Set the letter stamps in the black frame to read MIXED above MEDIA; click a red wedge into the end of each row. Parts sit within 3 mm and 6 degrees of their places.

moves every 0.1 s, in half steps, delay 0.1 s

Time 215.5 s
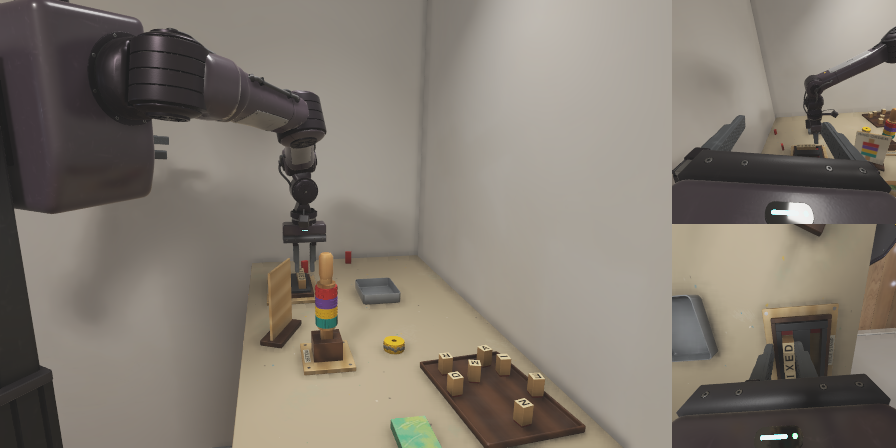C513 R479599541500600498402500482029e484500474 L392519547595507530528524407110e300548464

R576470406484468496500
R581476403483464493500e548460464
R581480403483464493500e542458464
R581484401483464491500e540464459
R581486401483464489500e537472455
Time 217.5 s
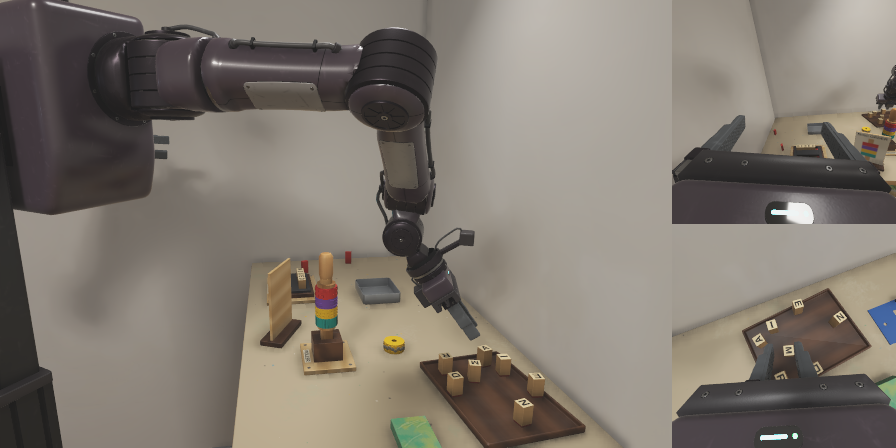C513 R563595441559581491486499401029e516490388 L392519547595507530528524407110e300548464

R500530498
R498522502500500500500
R496514497
hold
R498500498
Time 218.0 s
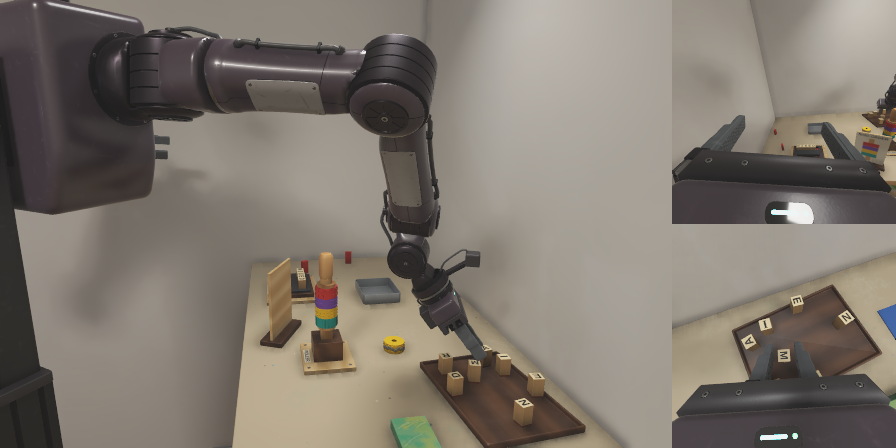C513 R564603439559580492488499401029e517492390 L392519547595507530528524407110e300548464

hold
hold
hold
hold
R496498499
R494498501
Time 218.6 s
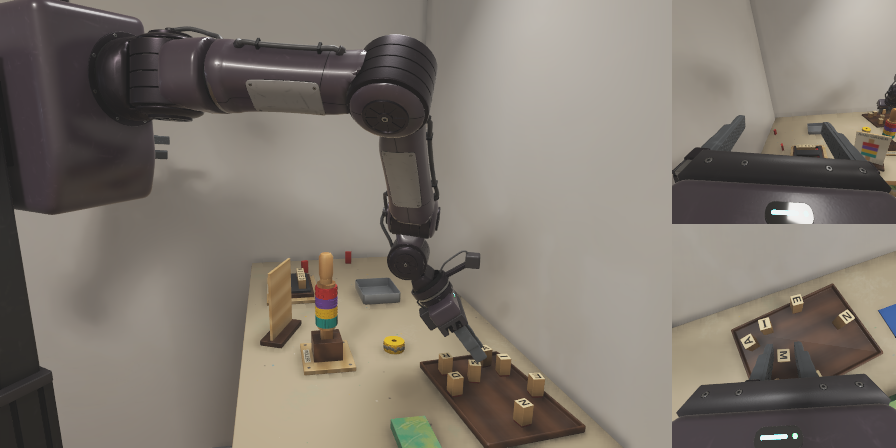C513 R564603439559580492488500401029e517492391 L392519547595507530528524407110e300548464

hold
hold
R498504502500502498500
R497512504e502512514
R497520504e502516516
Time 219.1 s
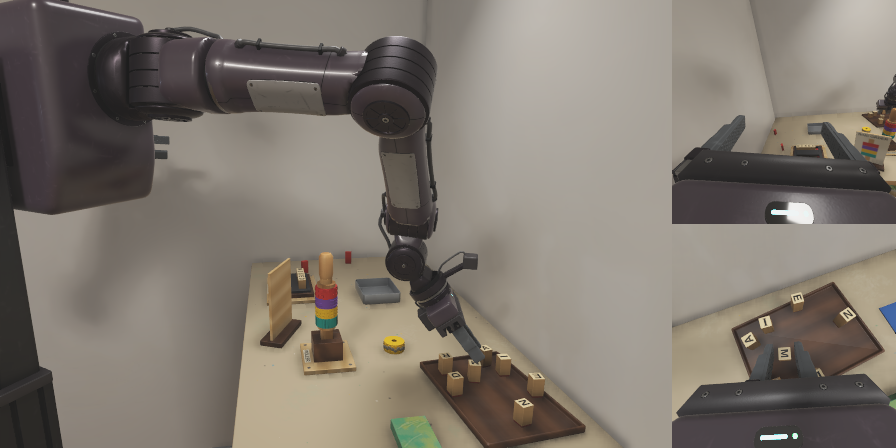C513 R564604440560580492487500401029e517492392 L392519547595507530528524407110e300548464

R498524500e505508521
R498520500e505504519
R498512502e502506512
R496506497
hold
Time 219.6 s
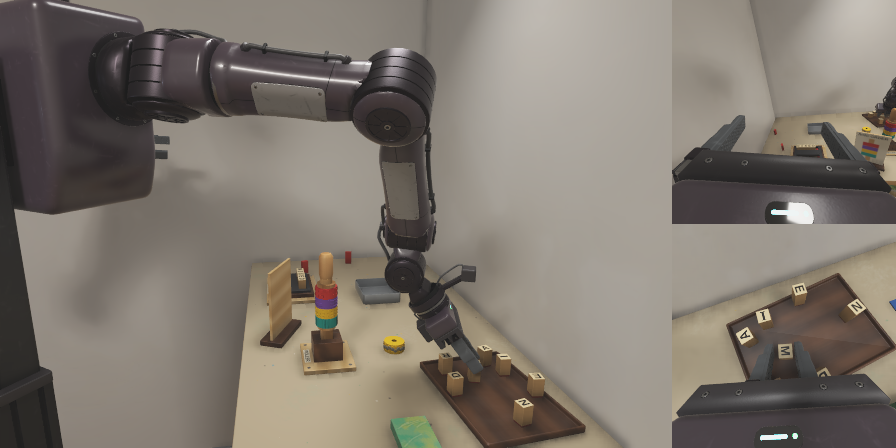C513 R564610440560580492487500401029e518495396 L392519547595507530528524407110e300548464

hold
R498496500500500500471
hold
hold
hold
hold
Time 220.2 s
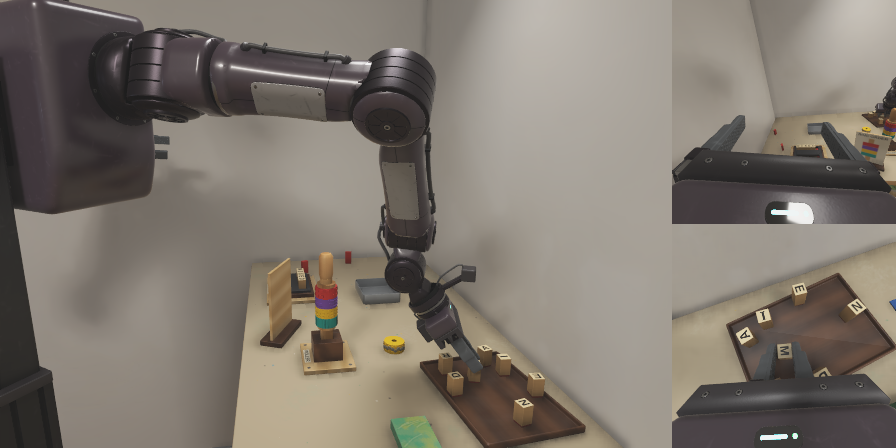C513 R564610440560580492487500401020e518495396 L392519547595507530528524407110e300547464

hold
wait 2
R498484498
R498468500
R498446502
R495430509500498500500
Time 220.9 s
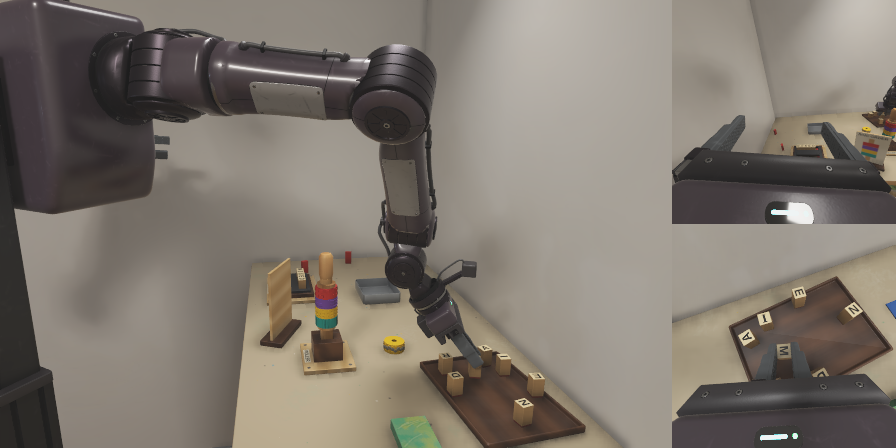C513 R564607440560580492487500401019e518493393 L392519547595507530528524407110e300547464

R481426532500492500500
R469432558500484500500
R457440585500472500500
R447448601500462500500
R438456606500458498500
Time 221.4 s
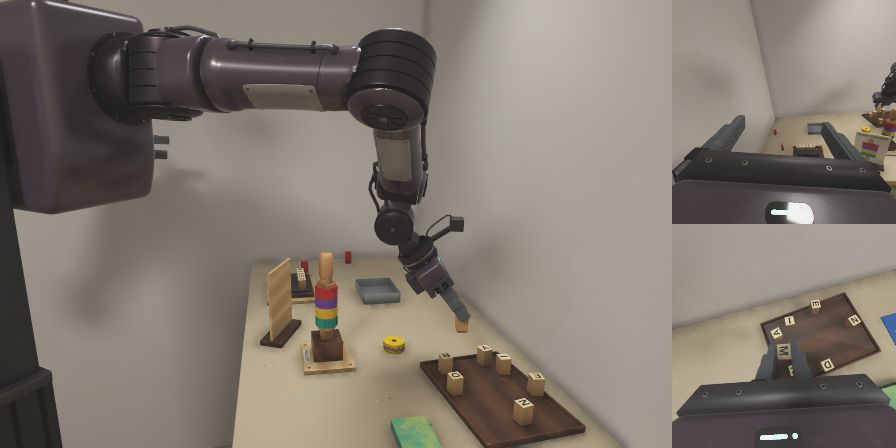C513 R558588453560580500500500400019e516490388 L392519547595507530528524407110e300547464

R434464606500458498500
R428472605500456500500e511492550
R426476604500456502500
R426478604502456500500
R420484604502456500500
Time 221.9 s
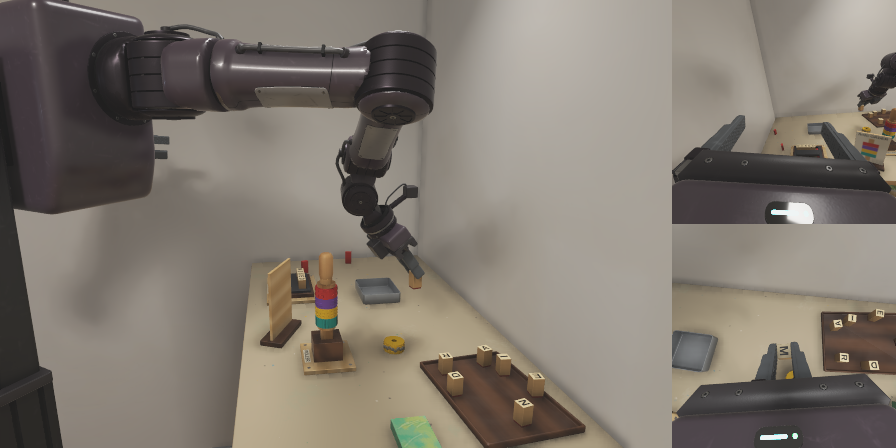C513 R540579482555580524540499408019e519489400 L392519547595507530528524407110e300547464

R417488601500456500500
R417490599500456500500
R415494597502456500500e496496568
R413496597502456500500
R412498594500456502500
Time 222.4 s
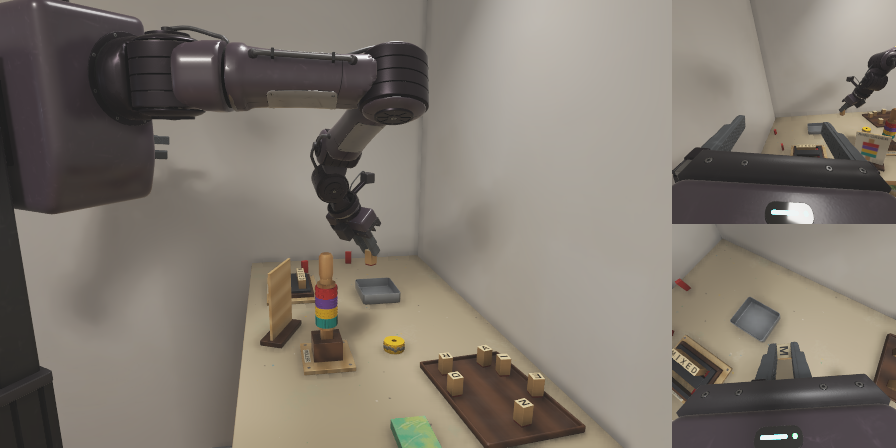C513 R518577511541580545574500433019e520489417 L392519547595507530528524407110e300548464

R408504592500456502500
R406508589502454500500e477504575
R404510587502456500500e477504577
R405514583500456500500e468510578
R404520579500456500500e462516577
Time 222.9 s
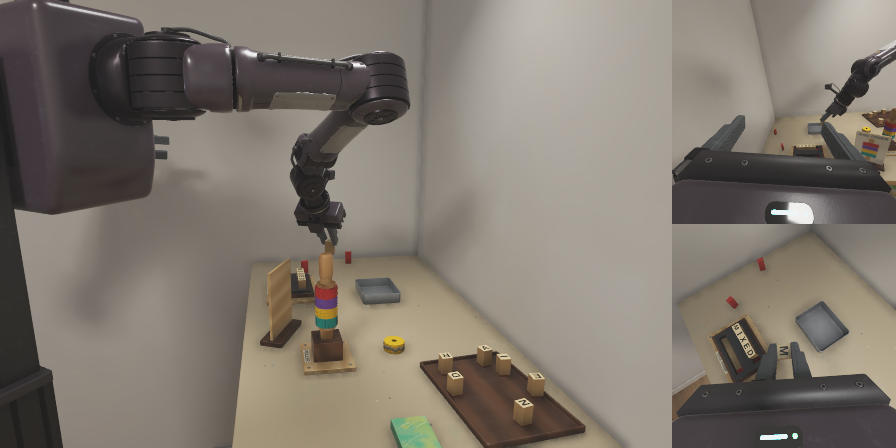C513 R493578537518580557595500470019e515490438 L392519547595507531528524407110e300548464

R402528575502456500500e454518578
R405536571502458500500
R414544562500466500500
R426554548500474502500
R454556528502486502500
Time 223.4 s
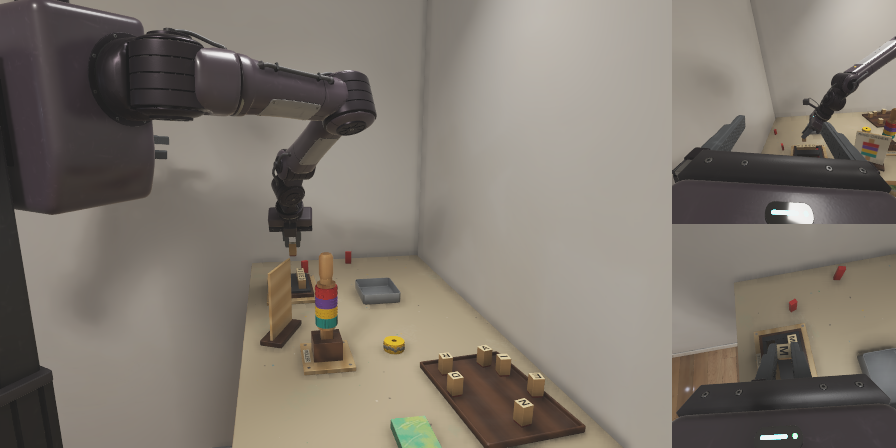C513 R467588559495580560600499508019e503495459 L392519547595507530528524407110e300548464

R478552509502496500500
R496542499
R503532496500500500500
R503522496
R500512498
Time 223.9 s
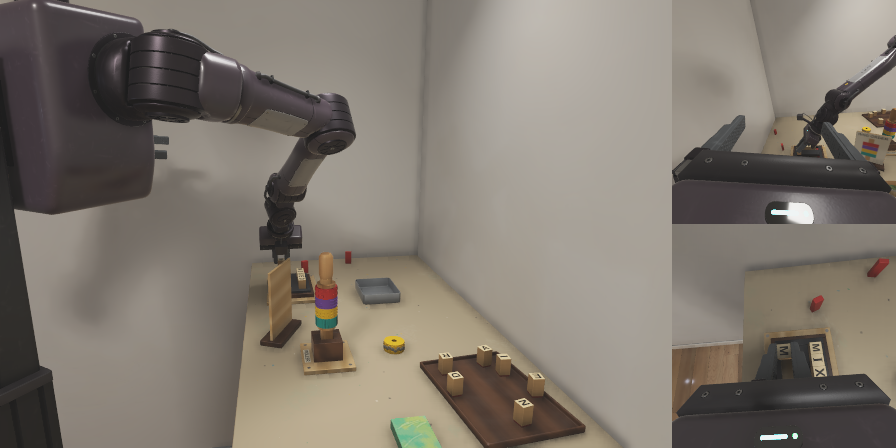C513 R460601563491580560599500515019e496504464 L392519547595507530528524407110e300548464

R501504496
R503500496
hold
hold
hold
